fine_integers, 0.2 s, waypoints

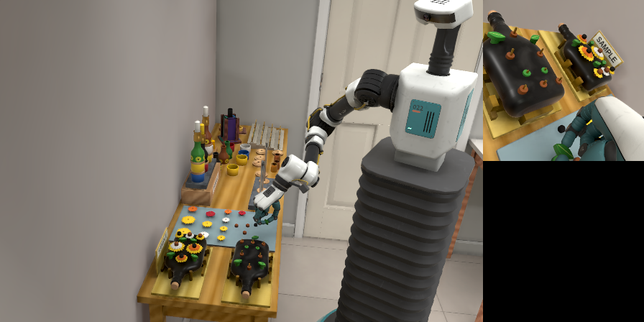R 279 -400 78, 0 0 -100, 87 -49 0, 3, tips 18 34 106, 18 58 108, 7 45 63, -10 42 56, -22 42 51. Base. Camera 1440 233 977, -75 -48 -45, -55 83 4
27881,-39997,7823,-27093,-15871,23,278,1756,3404,10575,1832,5819,10763,665,4544,6298,-1031,4207,5612,-2186,4179,5077,0,0,0

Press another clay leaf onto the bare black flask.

30375,-39270,8621,-25525,-18282,3,0,1781,3737,10421,1926,5492,10545,668,4466,6361,-1053,4236,5609,-2109,4089,5121,-50,-19,-2
